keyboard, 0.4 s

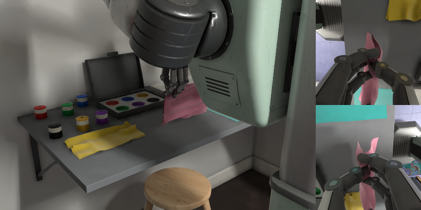R 173 326 1086, 0 100 0, 60 0 -80, 0, tips 0 -9 144, 23 -9 141, 0 8 149, -23 -8 143. L 44 327 984, 1 100 0, -60 0 80, 0, tips 0 10 144, 23 9 141, 0 -7 149, -23 8 143. Base. Camera 479, 0 35 94, 100 1 0

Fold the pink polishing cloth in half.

R> d16 f12 s20 L> d15 f12 s20
